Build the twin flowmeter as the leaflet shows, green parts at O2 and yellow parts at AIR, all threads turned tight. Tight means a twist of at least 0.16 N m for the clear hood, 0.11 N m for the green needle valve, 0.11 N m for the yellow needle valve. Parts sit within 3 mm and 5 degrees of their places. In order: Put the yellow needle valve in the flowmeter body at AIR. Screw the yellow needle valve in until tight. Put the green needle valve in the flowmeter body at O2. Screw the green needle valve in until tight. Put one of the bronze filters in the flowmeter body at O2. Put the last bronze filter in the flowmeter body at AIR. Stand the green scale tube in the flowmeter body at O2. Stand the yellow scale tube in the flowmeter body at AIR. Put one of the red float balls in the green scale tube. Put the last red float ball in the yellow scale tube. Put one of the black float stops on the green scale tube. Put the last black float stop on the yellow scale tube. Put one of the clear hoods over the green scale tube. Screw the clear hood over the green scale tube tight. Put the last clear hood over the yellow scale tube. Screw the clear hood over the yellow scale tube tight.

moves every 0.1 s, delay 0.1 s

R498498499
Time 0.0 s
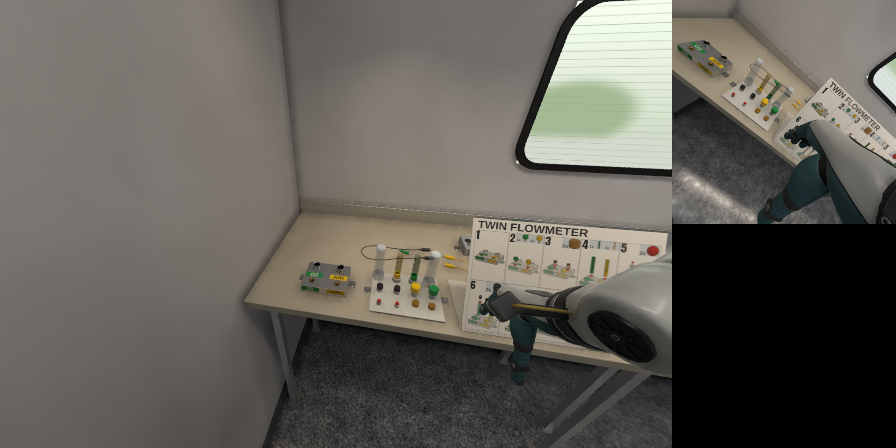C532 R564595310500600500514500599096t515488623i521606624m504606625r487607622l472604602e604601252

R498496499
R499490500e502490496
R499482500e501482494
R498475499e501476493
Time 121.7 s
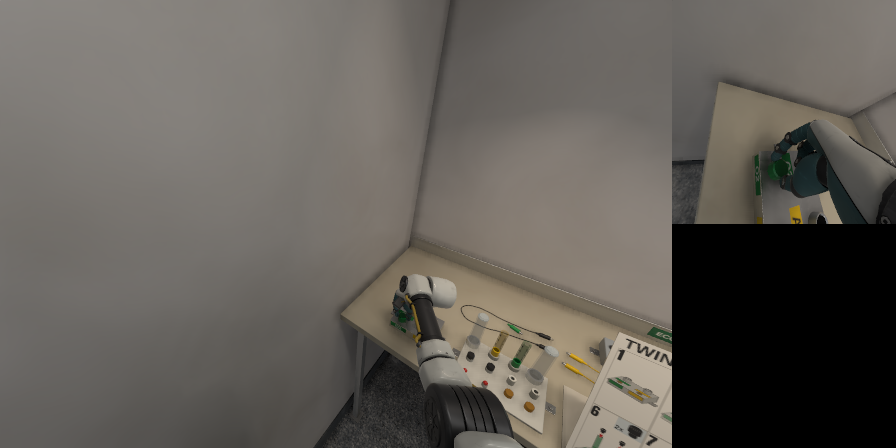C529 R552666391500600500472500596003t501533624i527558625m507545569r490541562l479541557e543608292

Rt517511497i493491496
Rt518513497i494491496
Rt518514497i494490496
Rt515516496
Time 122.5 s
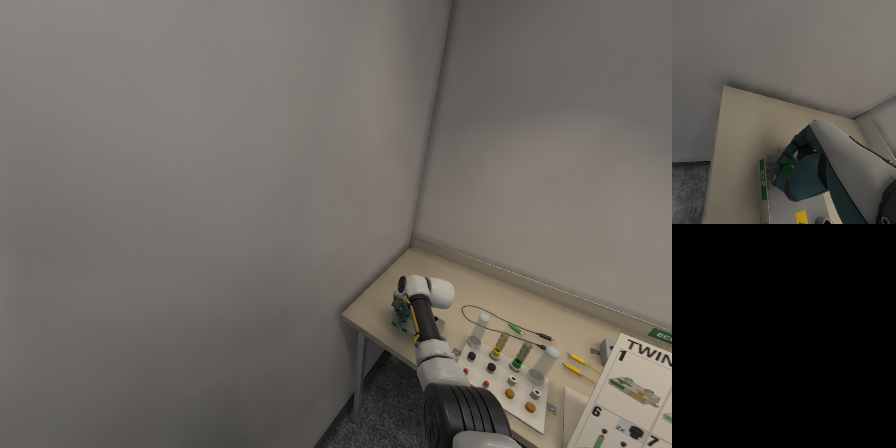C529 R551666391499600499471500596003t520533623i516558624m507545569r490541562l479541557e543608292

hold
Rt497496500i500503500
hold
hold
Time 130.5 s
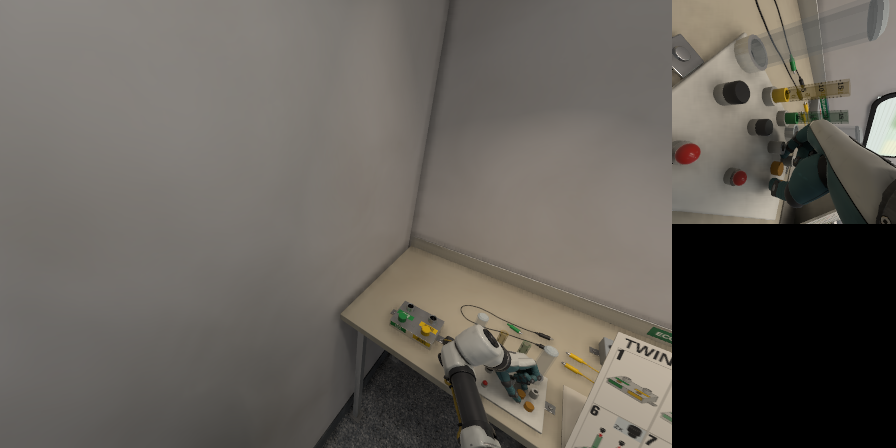C529 R617674336537580453579500562017t515524625i515569626m506543574r490540566l478539560e554629268

Rt500506500i500493500
Rt500505500i501493500
Rt500504500i501493500
Rt500500499i500496499
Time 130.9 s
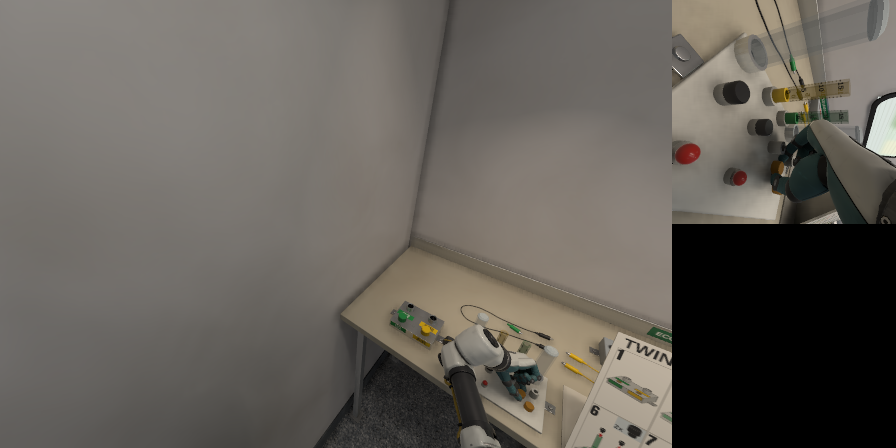C529 R617674337537580453579500562007t515530625i516562627m506543574r490540566l478539560e554629269

Rt501507498i501492497m500500499r500500499l501500499
Rt501514496i502487495m500500497r500500497l501500497
Rt502519494i503483494
Rm500500497r500500497l501500497
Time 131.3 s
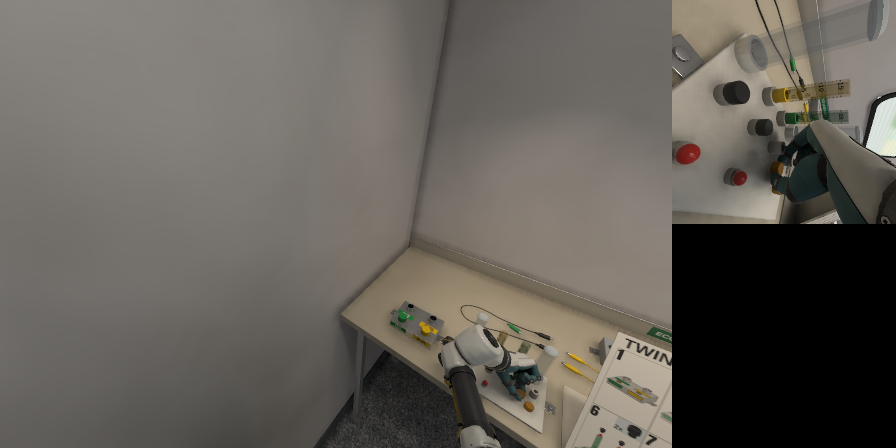C529 R617674336537580453579500562006t515531624i516560626m506544572r490540564l479539557e554629268

Rm500500497r500500497l501500498
Ri502483493m500500497r500500497l500500498
Ri502482493m500500497r500500497l500500498
hold
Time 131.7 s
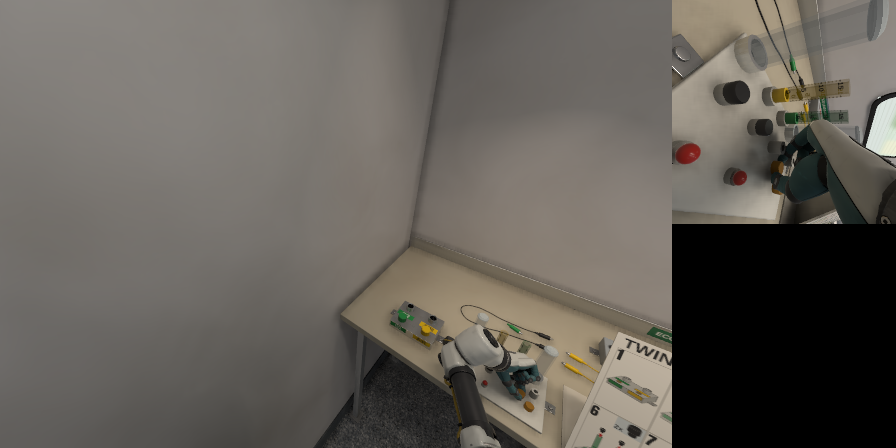C529 R617674336537580453579500562006t515531624i516560626m506544568r490540561l479539555e554629269

Ri503483494m500500497r500501497l500501498
hold
R498495499
R498489499500499500500m500500497r500501498l500501498
R497480499500495500500
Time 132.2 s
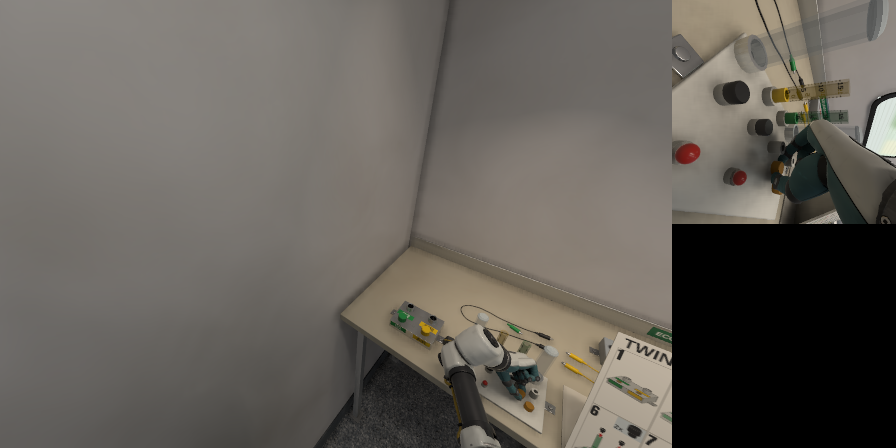C529 R616673336537580453579500562006t515531624i516560626m507544565r490541558l479540553e554629268

R495469500500491500500
R489462504500487500500m500501499r499501499l500501499
R481460510500483500500
R474466513500481500500
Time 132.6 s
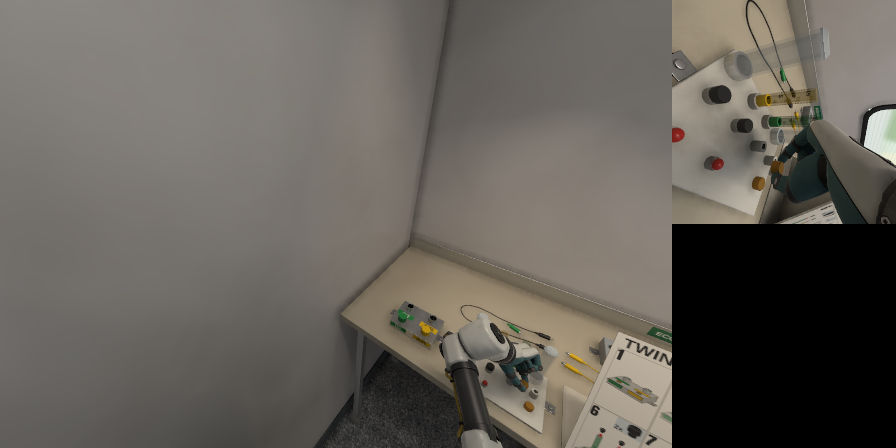C529 R614660338544580459568500573006t515531624i516560626m507544563r490542556l478542551e552631265

R471473517500481500500
R470481519500481500500
R471487521500481500500
R471491522500480500500
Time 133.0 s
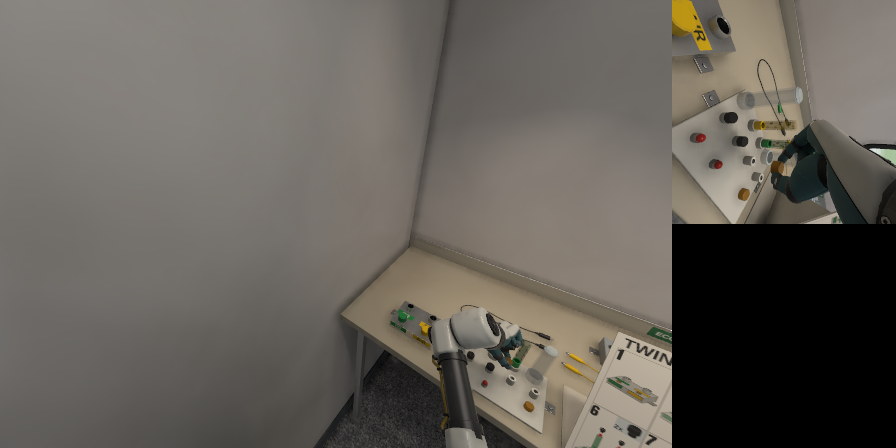C529 R602650347553580473545500589006t515531624i516560626m507545563r490542556l478542551e544632265

R472494522500480500500
R473496522501481500500
R475498522501481500500
R475500522500481500500
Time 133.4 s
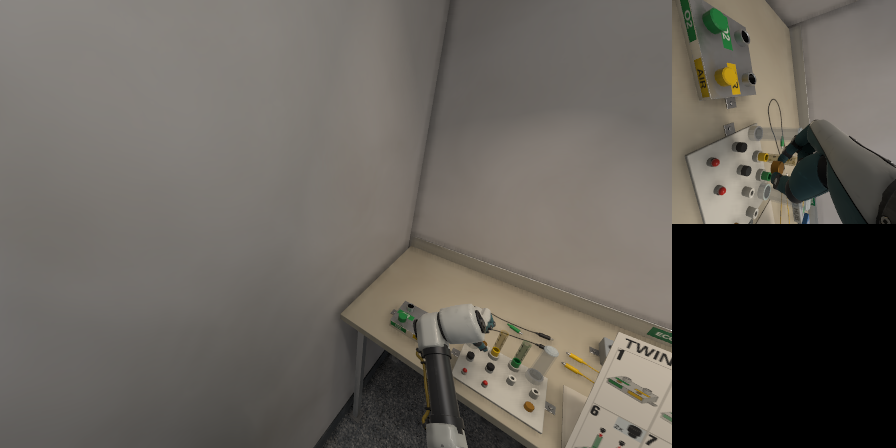C529 R591649357559580489518500598006t515531624i516560626m507545563r490542556l478542551e538631267

R476501523500481500500
R477502524501480500500
R478503524501480500500
R478504525500480500500
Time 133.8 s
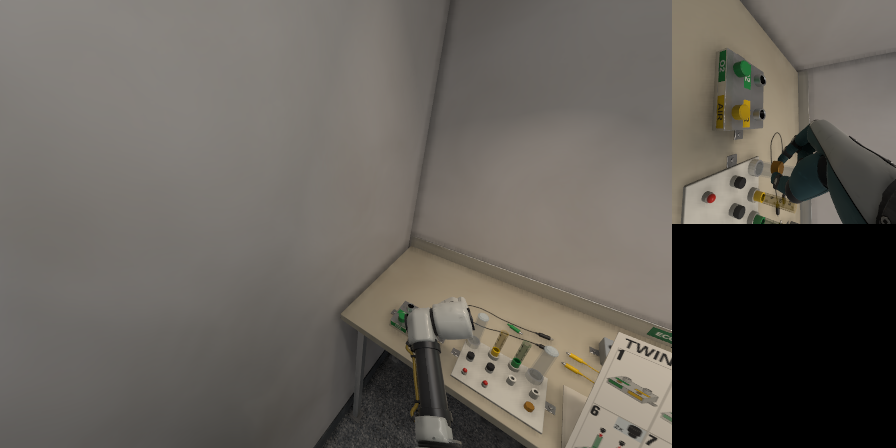C529 R582650368560580507489500599006t515531624i516560626m507545563r490542556l478542551e536629269

R478504526500481500500
R478505527500481501500
R479507529501480501500
R480508531501480500500
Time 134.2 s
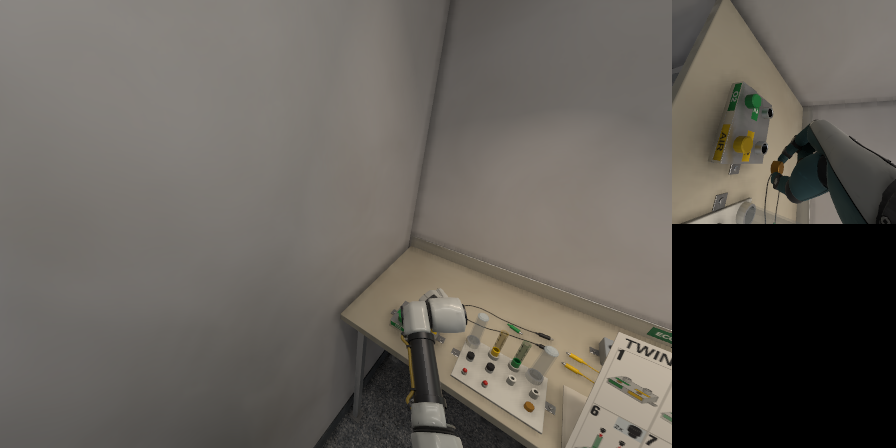C529 R573653381555580523462500592006t515531624i516560626m507545563r490542556l478542551e536625275

R480509533500481500500
R481510534500482500500
R483512534500483500500
R487512527500487501500
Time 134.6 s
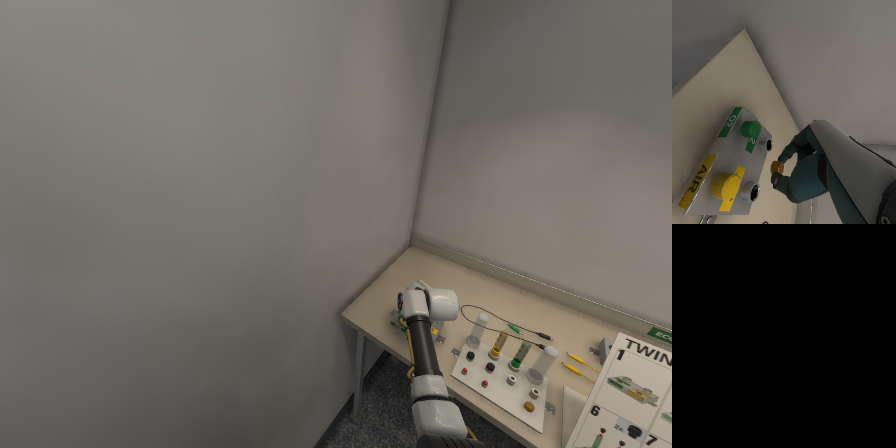C529 R565658396548580537438501579006t516531624i516560626m507545563r490542556l478542551e539616285

R492509516501492501500
R496506506
hold
R499498500500499500500
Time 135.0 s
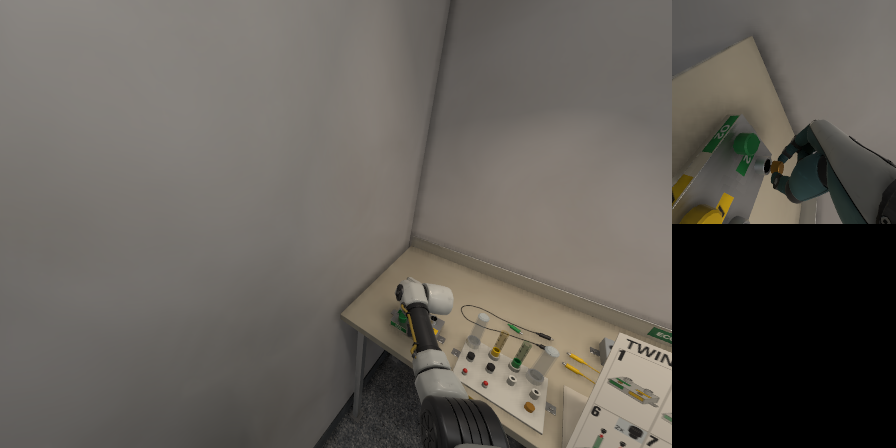C529 R562662402543580542431500572006t516531624i516560626m507545563r490542556l478542551e541611290

R499498499
hold
hold
hold
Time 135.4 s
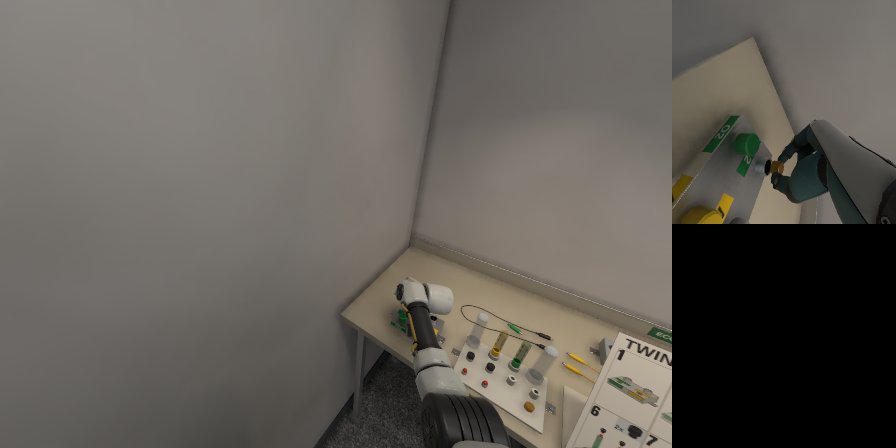C529 R562662402543580542430500571006t516531624i516560626m507545563r490542556l478542551e541610290

hold
R499499499
R499501499
R499502499
R499502498
R499503498
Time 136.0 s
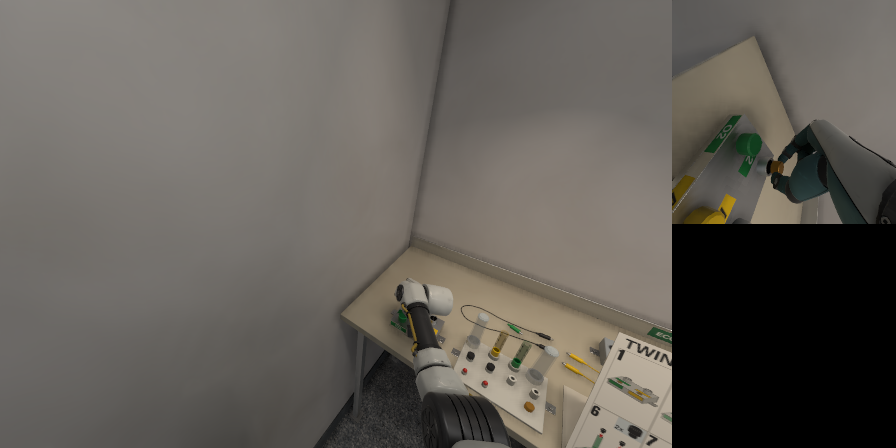C529 R562663402543580542430500571006t516531624i516560626m507545563r490542556l478542551e541610290

R499503499
R499503499
R499502499
hold
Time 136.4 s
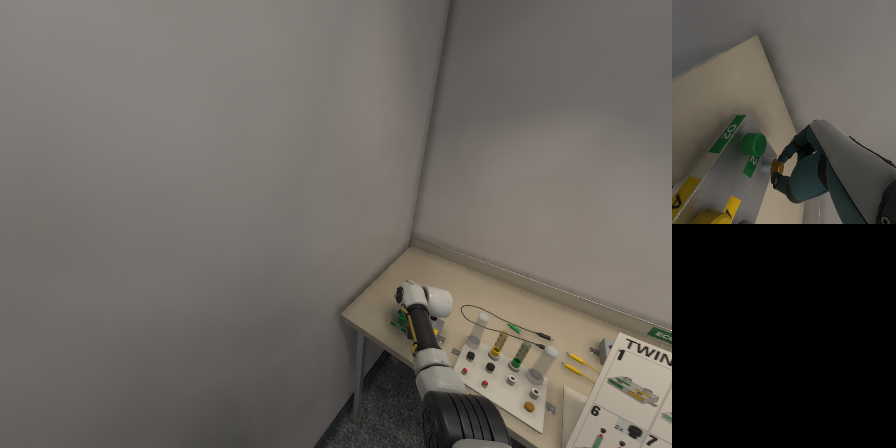C529 R562665402543580542430500571006t515532624i516560626m507545563r490542556l478542551e542610291

hold
hold
R499500499t501509498i501491497r500501500
Rt500499500i500499500r500500499
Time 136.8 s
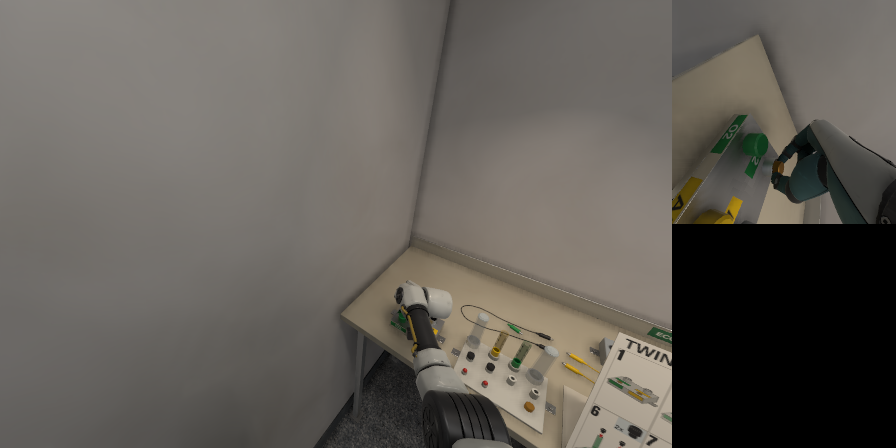C529 R562665402543580542430500571006t515532624i516560626m507545563r490542556l478542551e542609291

Rt500498500i500502500r500499500
Rt500496500i500504500r500499500
Rt500492500i500511500m500500502r500499502l500499501
Rt500492500i500511499m500497504r500499506l501497503
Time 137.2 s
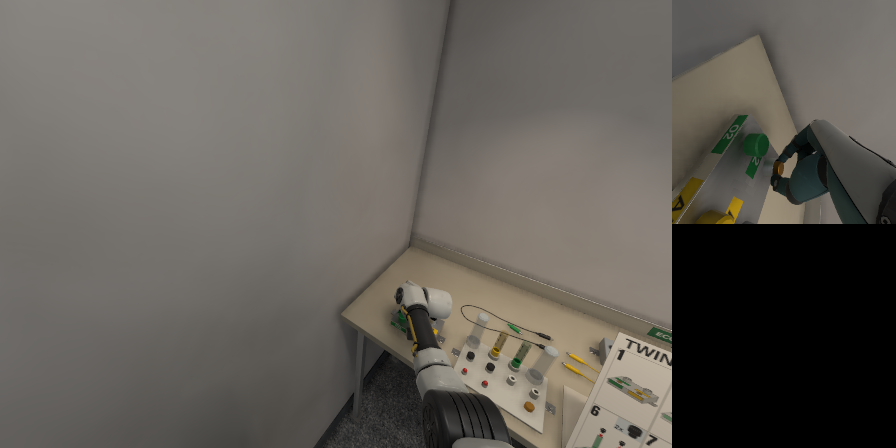C529 R562666402543580542430500571012t515528624i515564626m507545563r490541556l478542551e542609291

R499497499t500496500i500508499m500500505r500499505l500498504
Ri500502500m500500506l501499506
Rt500501500i500499500m500500506r500501504l501499505
Ri500498500m500500506r500500504
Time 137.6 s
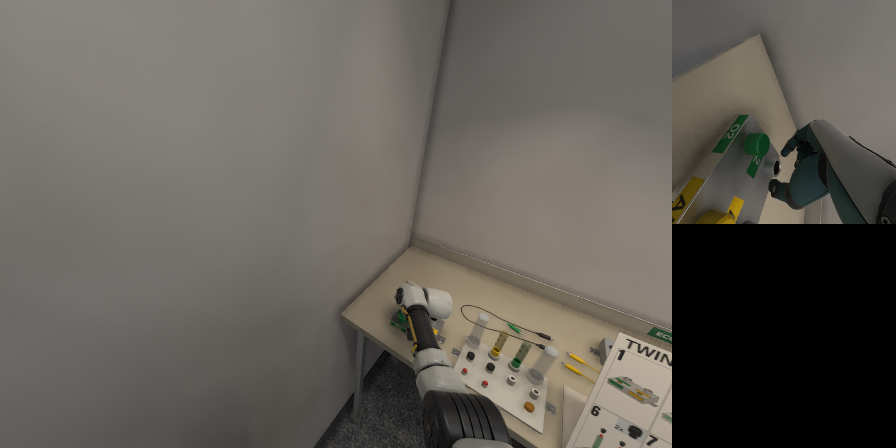C529 R562666402543580542430500571021t515522624i515573625m507544569r490540561l478540556e542610291

R499496499r500501503l500500502
R499492499r500500502
R502488495500501500500l500500501
R507487488
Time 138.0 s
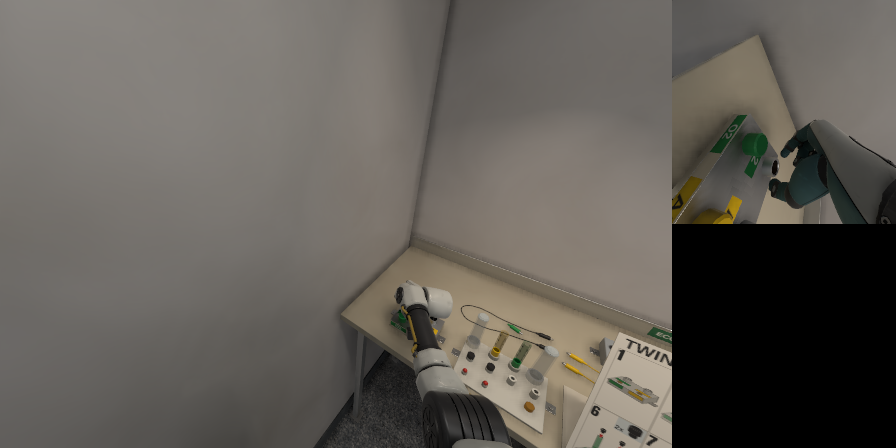C529 R562664402543580542430500572020t515523624i515571625m507544574r490541565l478539559e541611290

R514488478500502501500
R521490468499503501500
R526493461498504502500
R530495458498504502500
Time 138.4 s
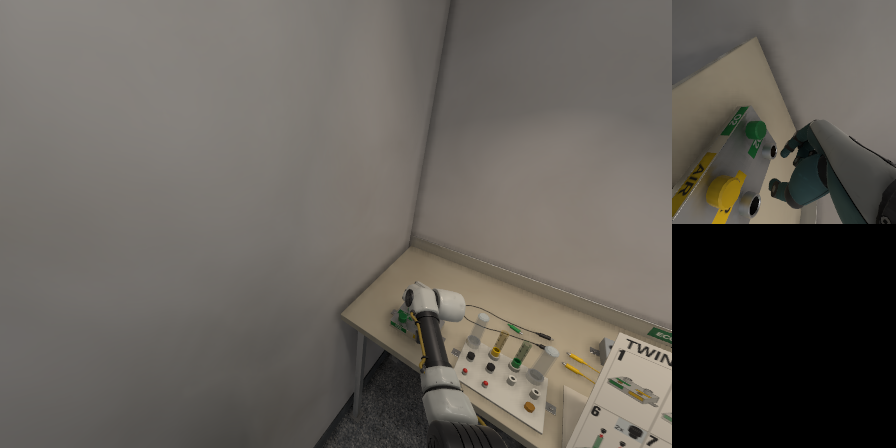C529 R569660392543581540433499574020t515523624i515571625m507544574r490540566l479539559e545622279

R530497457498504502500
R530498456498505502500
R530498457498506502500
R531499457498506502500
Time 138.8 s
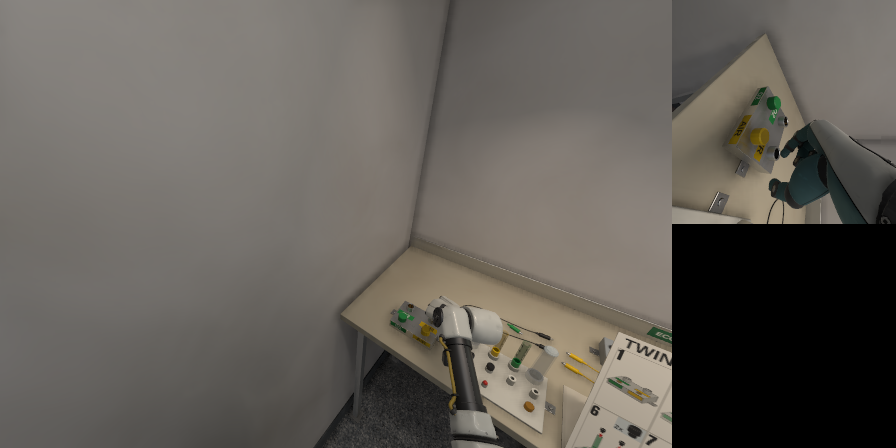C529 R582660373543583535438499578020t515523624i515571625m507544574r490540566l479539559e553631264

R531500457498505503500
R530501457498505503500
R531501456498506502500
R530501456498506502500
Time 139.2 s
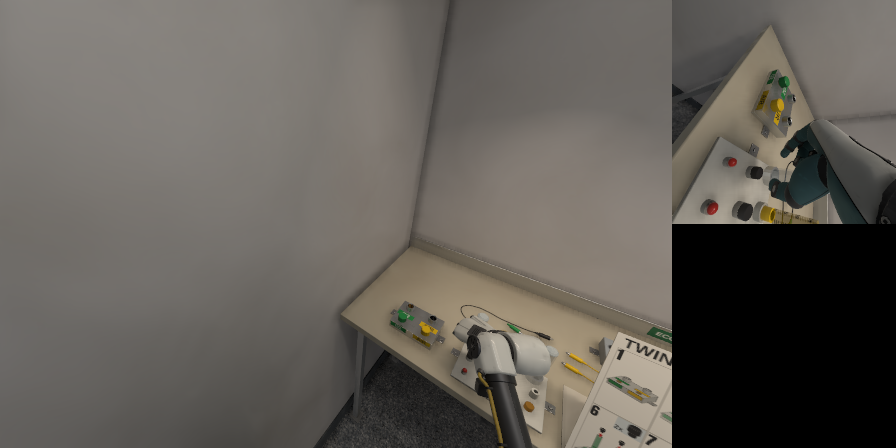C529 R595660355542586529444499583020t515523624i515571625m507544574r490540566l479539559e567635247

R530502457498505502500
R530503458498504502500
R528505461498504502500
R525506467498503502500
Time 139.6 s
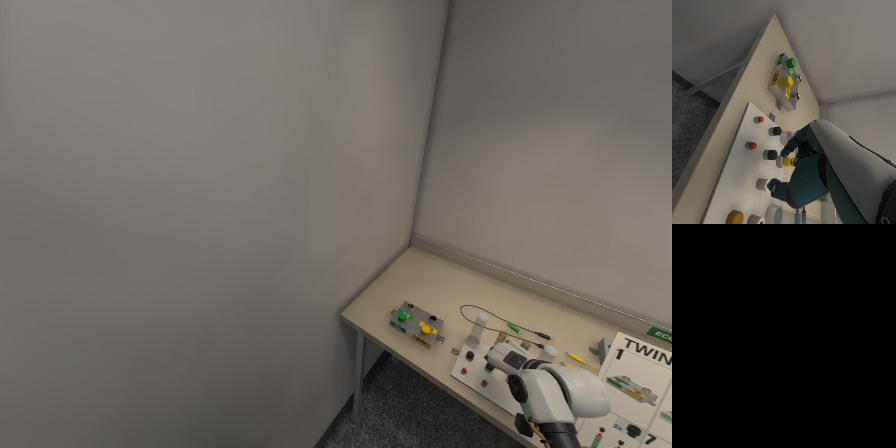C529 R608662337541588524450500587020t515523624i515571625m507544574r490540566l479539559e584630228

R518507476499502501500
R511507486
R505505493500501500500
hold
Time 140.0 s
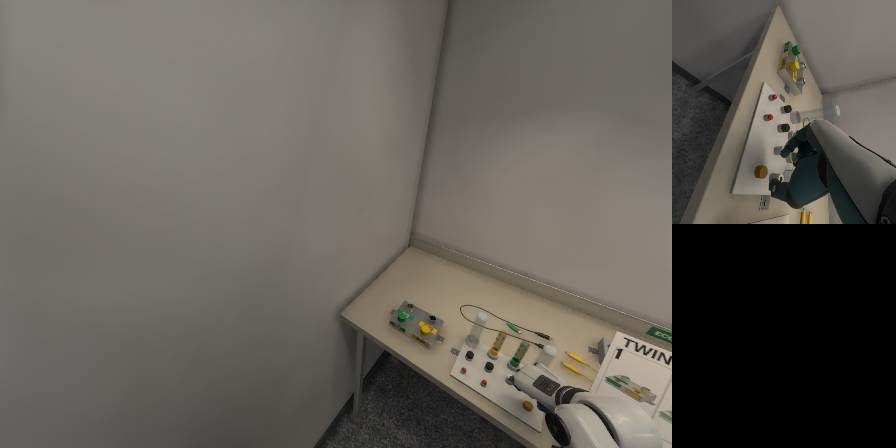C529 R615665328540589522453500588020t515523624i515571625m507544574r490540566l479539559e591624220

hold
hold
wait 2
R499499501
hold
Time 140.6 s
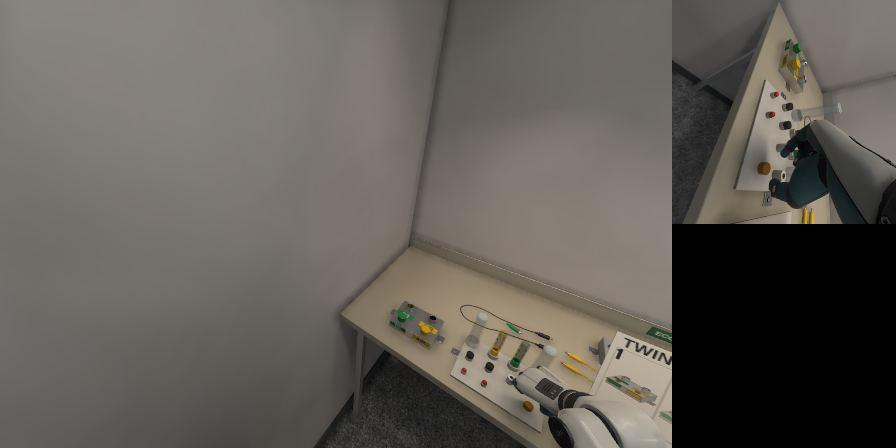C529 R615666328540589522453500588020t515523624i515571625m507544574r490540566l479539559e591624220

R499499501
hold
R499499500
R499500500
R499504500
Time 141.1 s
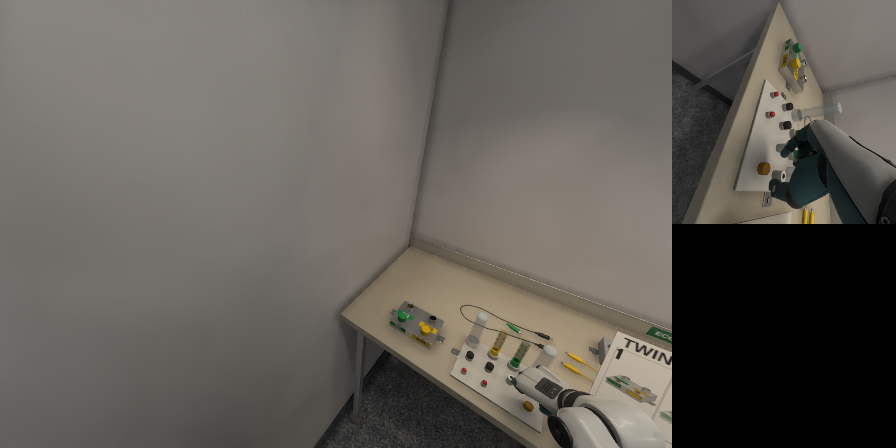C529 R615666328540589522453500588020t515523624i515571625m507544574r490540566l479539559e591625220

R500508501
R501512502
R501513502
R500511502
